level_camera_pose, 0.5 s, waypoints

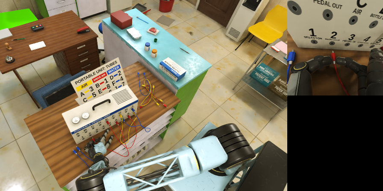R -227 1285 521, -30 53 79, 88 -17 45, 7, tips 0 -20 158, 30 113 167, 0 11 160, -30 118 162. Base. Camera 1303, 8 80 59, 100 -9 0
R443821380470553579588483545007t500500500i500500500m500500500r500500500 B500500500

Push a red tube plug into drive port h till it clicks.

R446798376470553579587483545000t500508496i500500499m500487493r500488508
